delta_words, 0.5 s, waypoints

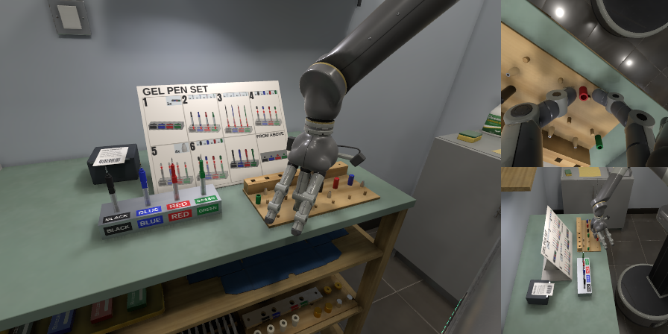R 142 352 501, -3 100 -5, -56 -6 -83, 22, tips 0 -24 176, 30 125 157, 0 21 178, -30 125 157. Camera 389, 1 46 89, 100 -3 0

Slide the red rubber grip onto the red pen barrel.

R down 1 tipaway 0 close 22t500507500i500500500m500490500r500501501
